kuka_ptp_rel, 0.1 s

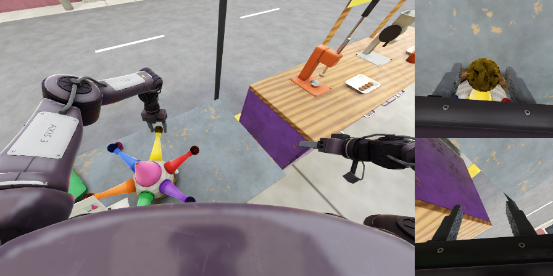R joints 43 119 -72 128 -22 9 -68, 392 -406 1086, 55 26 -80, 0 95 31, 62. L joints 88 18 -126 44 -75 30 115, 564 261 953, -24 2 -97, -5 -100 0, 62. Torso joints 864. Base. Head 0 57. Camera 125 -2 1561, 54 0 -84, 0 -100 0

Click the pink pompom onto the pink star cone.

; hold
